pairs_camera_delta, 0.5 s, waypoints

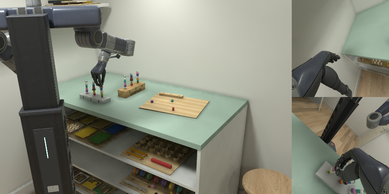R -284 -82 1795, 3 93 36, -47 33 -82, 5, tips 14 36 124, 25 56 126, 7 57 125, -10 40 61, -21 40 55. L -713 -169 1704, 2 93 36, 17 35 -92, 96, tips 15 12 123, 21 -106 124, 4 -106 125, -13 -107 122, -28 -104 102. Base. Camera 683, -2 -93 -36

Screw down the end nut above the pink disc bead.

R: position x=+1 y=+0 z=+0 rotation rx=+0.8 ry=+18.2 rz=+7.3 grip=-5 thumb thumb_x=+4 thumb_y=+17 thumb_z=-6 index index_x=-3 index_y=-9 index_z=-4 middle middle_x=-1 middle_y=-8 middle_z=-3 ring ring_x=+0 ring_y=+1 ring_z=-4 little little_x=+0 little_y=+1 little_z=-3 | L: position x=+1 y=+0 z=+0 | base forward=+0 left=+0 turn_left=+0.0
